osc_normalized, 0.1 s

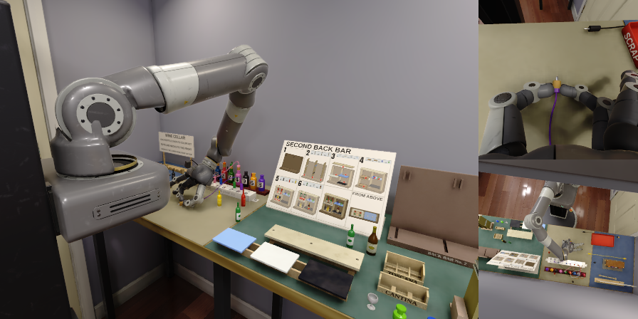R 412 252 871, -62 18 -76, 14 98 12, 8, tips 0 -19 158, 30 116 164, 0 12 160, -30 119 162. Base. Camera -106 -501 1275, 73 64 -25, 66 -75 1

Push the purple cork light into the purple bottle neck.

[0.005, -0.001, 0.066, -0.003, -0.010, -0.001, 1.00, 0.000, 0.000, 0.000, 0.000, -0.014, 0.007, 0.000, 0.000, 0.000, 0.000, -0.008, 0.007, 0.000, 0.000, 0.000]
